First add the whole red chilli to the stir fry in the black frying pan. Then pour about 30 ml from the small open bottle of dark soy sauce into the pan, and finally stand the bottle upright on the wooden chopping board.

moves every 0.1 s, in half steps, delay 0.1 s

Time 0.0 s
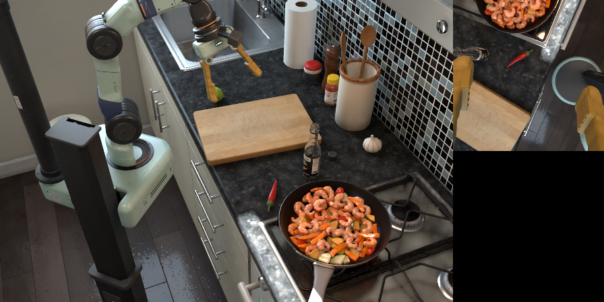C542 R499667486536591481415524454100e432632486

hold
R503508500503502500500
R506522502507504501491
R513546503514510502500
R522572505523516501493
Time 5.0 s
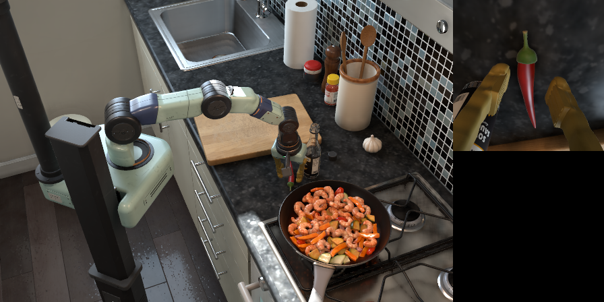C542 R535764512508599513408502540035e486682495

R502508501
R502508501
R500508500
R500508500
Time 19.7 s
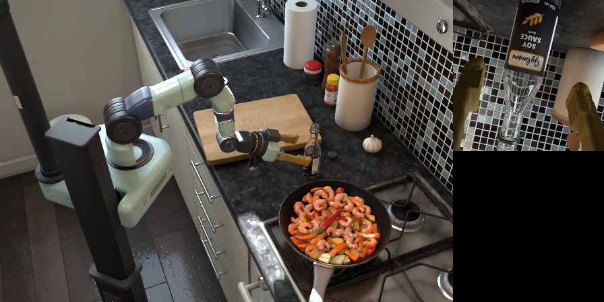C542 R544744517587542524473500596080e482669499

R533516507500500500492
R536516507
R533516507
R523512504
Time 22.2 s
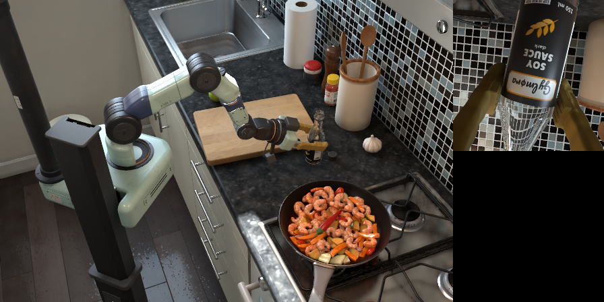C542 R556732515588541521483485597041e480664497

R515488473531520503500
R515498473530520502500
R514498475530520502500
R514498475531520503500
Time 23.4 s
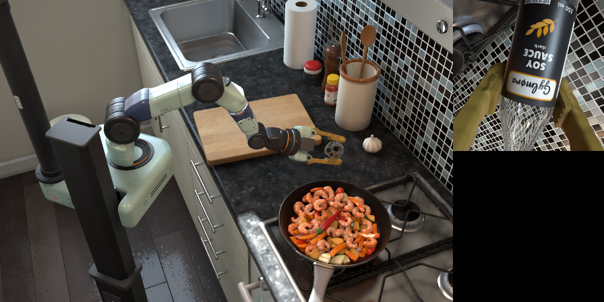C542 R565729498593535510521426563041e482666490

R513498472531518500500
R512500474533518499500
R514498475533518499500
R514498475530516499500
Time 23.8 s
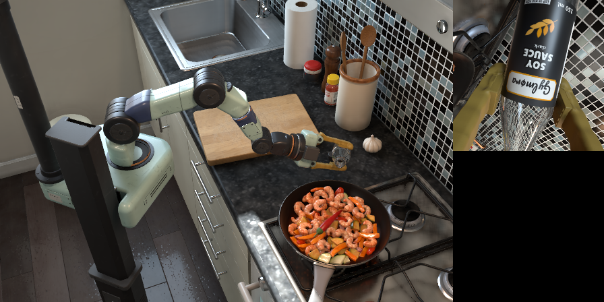C542 R569730493594533506528413541041e483668488

R511498475528514498500
R510498479525514498500
R507500482523512498500
R506498487517508499500
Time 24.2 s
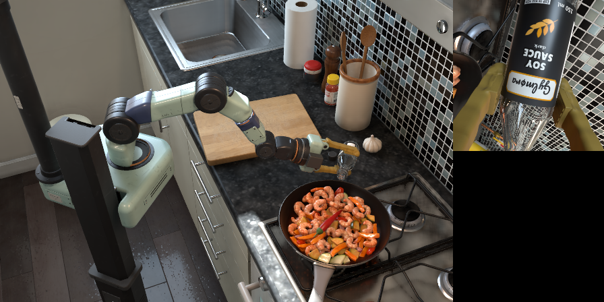C542 R571729488595532502531407519041e484670487

R506498490513506498500
R504498493508506499500
R501500496506504500500
hold
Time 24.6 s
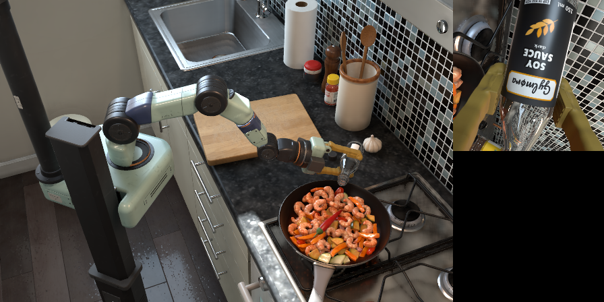C542 R572729486595531501531405510041e485671486

hold
hold
R503504500513504500500
R506510500524508500500
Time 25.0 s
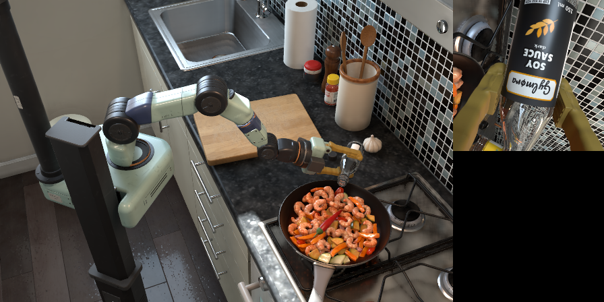C542 R573729486595531500531405509041e485671486

R508512499528508501500
R510510498528508501500
R507508495524508500500
R504504495518508500500
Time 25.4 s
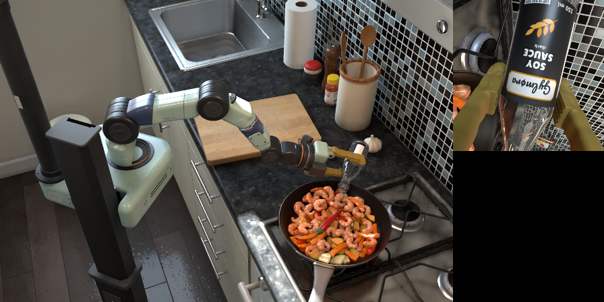C542 R575732486595531501531406487041e485675485

R503500497511504499500
R501498498506502500500
hold
hold
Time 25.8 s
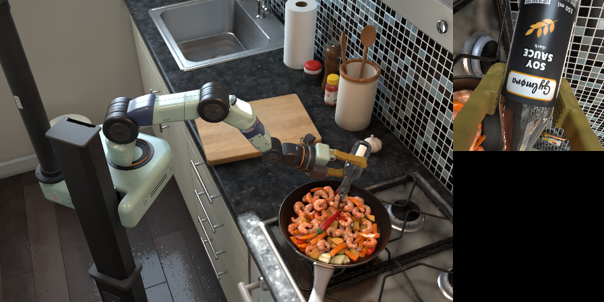C542 R575732485595531500530407479041e486676485

hold
R500498500503500500500
hold
R500500500
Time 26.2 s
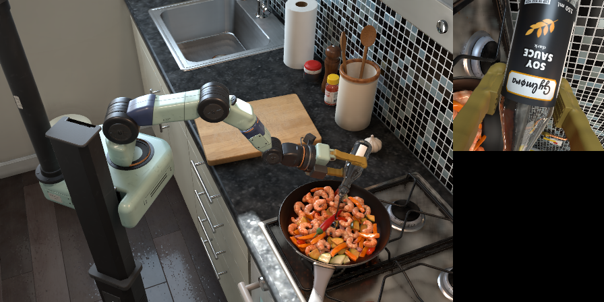C542 R575732485595531500530407478041e486676485

hold
hold
R500498500503502500500
hold
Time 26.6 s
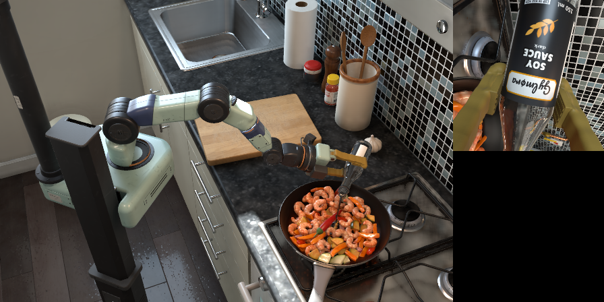C542 R575733485595531500530407478041e486676485

hold
hold
hold
R500500500503500500500
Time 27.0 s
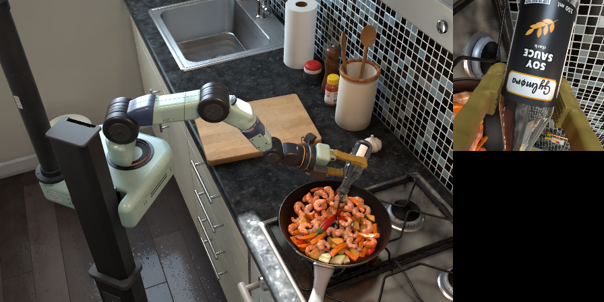C542 R576732485595531500530407477041e486676485

hold
hold
R500498497502502501500
hold
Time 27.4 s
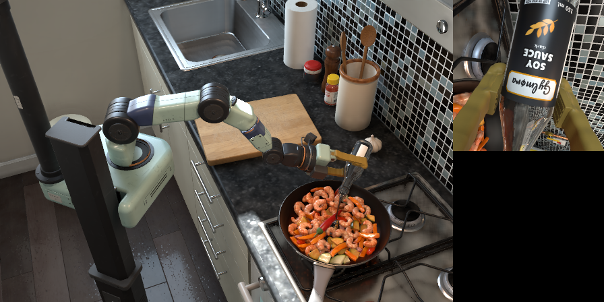C542 R576733485595531500530408475041e486676485

hold
R500498500501500498500
hold
R500500500
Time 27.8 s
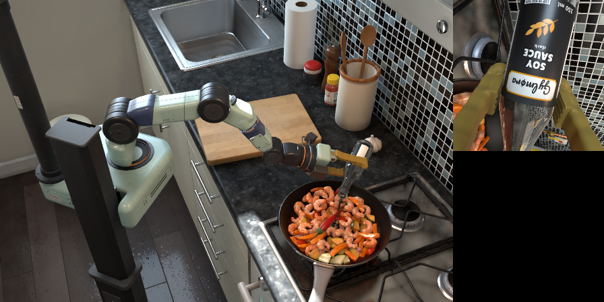C542 R576732485595531500530408474041e486676485

R496500502492496501500
R490498505482492500500
R489494507474492499500
R490492505474492499500
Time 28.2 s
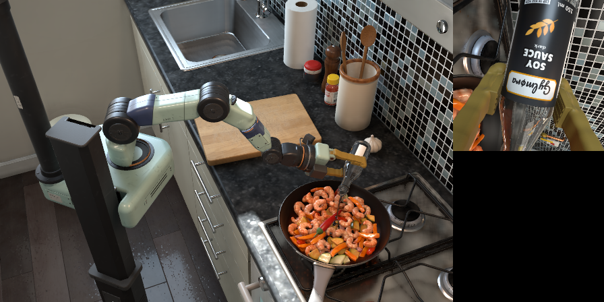C542 R575732485595531500530406483041e486675485

R495494503484494500500
hold
hold
hold
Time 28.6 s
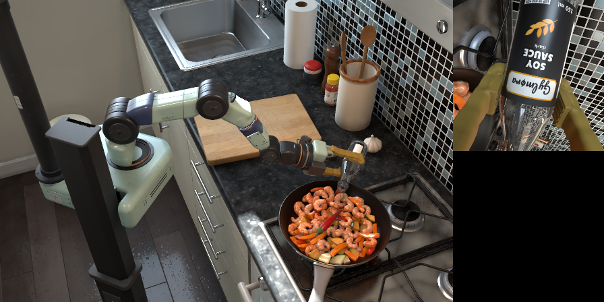C542 R574731486595531501531405493041e485674486

hold
hold
R496498505494498500500
R492496512489494501500
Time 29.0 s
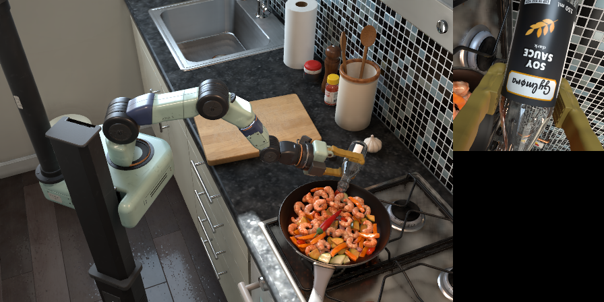C542 R574731486595531501531405494041e485674486

R486494522483490501500
R481492531476486500500
R477492536470482501500
R476492537469480502500
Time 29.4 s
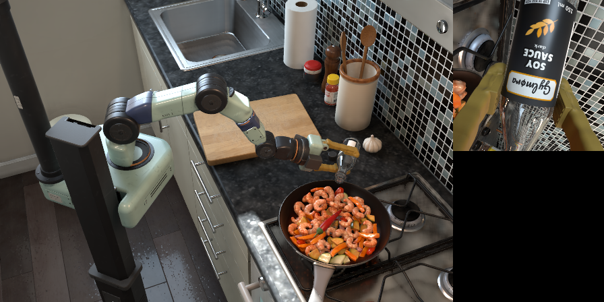C542 R571730491595532504531406511041e485671487

R476492540469480500500
R476492540470480498500
R475494542470480498500
R474496543470478498500
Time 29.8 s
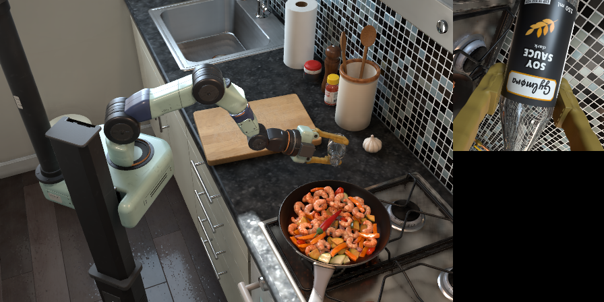C542 R565729499594533510528411536041e483667490

R471498546470478498500
R471498546472478499500
R471498549473478498500
R469500552471476497500
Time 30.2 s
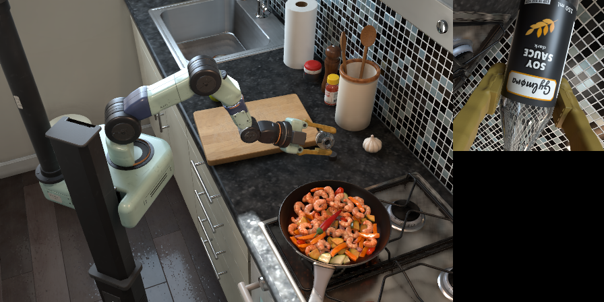C542 R559728509592535517519421559041e481663494

R467502554473474495500
R467502554474474496500
R467504554474476496500
R466504555474474493500
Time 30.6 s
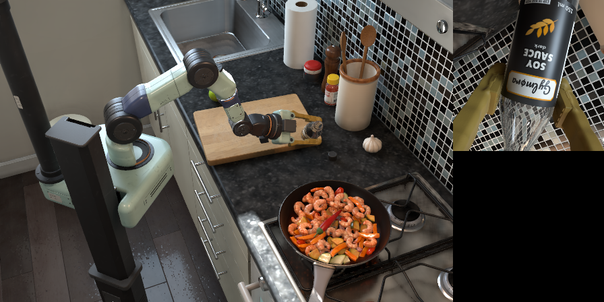C542 R552729520589537526505435576041e479661498

R466502555475474492500
R466504552475474492500
R466504552475474492500
R466504552475474492500
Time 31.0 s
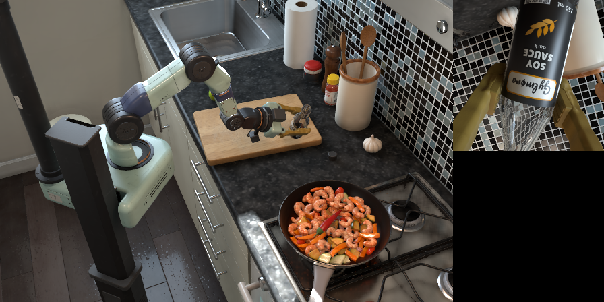C542 R545730532586538535487451586041e477660503

R467502554475474492500
R467502554475474492500
R466504552477472490500
R466504552478472489500
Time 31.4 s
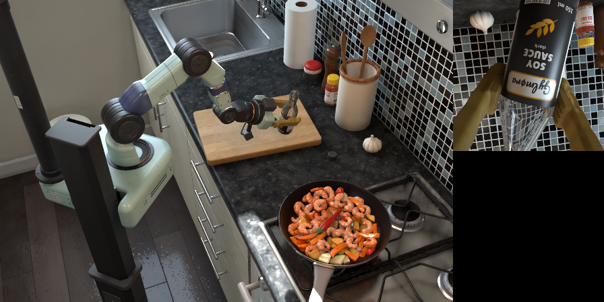C542 R538731543581540543468469589041e474660508

R467502551478472489500
R467504551478474489500
R470514548479476487500
R471526543482478490500
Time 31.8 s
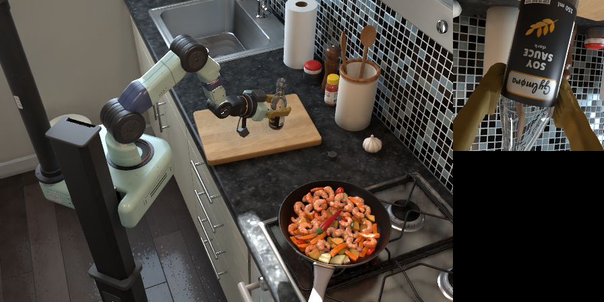C542 R531732554575541551449487585041e472660512

R476536534485480493500
R484540525490484494500
R490534515494490495500
R493522508497496497500
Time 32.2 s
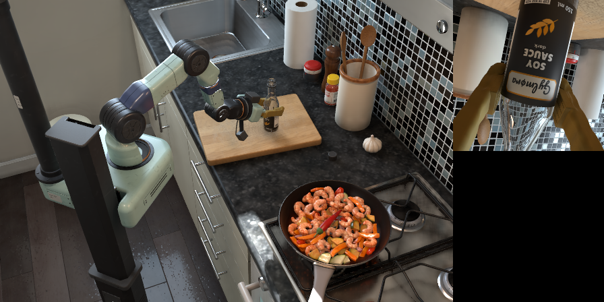C542 R527739561571542557438498579041e472666517

R496508502497498500500
hold
hold
R500500500
